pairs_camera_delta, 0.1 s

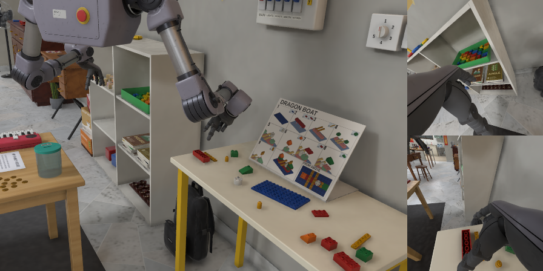R 20 -7 1555, -53 82 21, -5 -29 96, 70, tips 15 -12 123, 26 101 126, 5 44 74, -11 40 66, -27 38 60. L -547 -250 1851, -5 94 34, -39 30 -87, 96, tips 15 12 123, 26 -105 124, 5 -106 125, -16 -106 122, -40 -102 103. Base. Camera 647, 5 -94 -34

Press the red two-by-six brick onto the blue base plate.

R: position x=-9 y=+20 z=+16 rotation rx=-1.2 ry=-14.3 rz=+3.5 thumb thumb_x=+0 thumb_y=+0 thumb_z=+0 index index_x=+1 index_y=+4 index_z=-1 middle middle_x=+0 middle_y=+0 middle_z=+1 ring ring_x=+0 ring_y=+0 ring_z=+0 little little_x=+0 little_y=+0 little_z=-1 | L: position x=+0 y=+0 z=+0 | base forward=+0 left=+0 turn_left=+0.0
